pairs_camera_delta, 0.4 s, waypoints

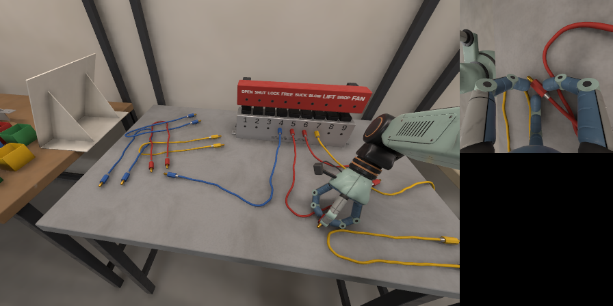R 240 175 480, -44 85 28, 55 0 84, 24, tips 0 -20 133, 18 10 133, -17 9 132. Base. Camera 1318, 0 -75 -66

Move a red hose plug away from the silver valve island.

position x=+1 y=+4 z=+3 rotation rx=-0.1 ry=-0.2 rz=+0.4 grip=-22 thumb thumb_x=+0 thumb_y=+6 thumb_z=-3 index index_x=-8 index_y=-4 index_z=-4 middle middle_x=+7 middle_y=-3 middle_z=-3 | base forward=+0 left=+0 turn_left=+0.0
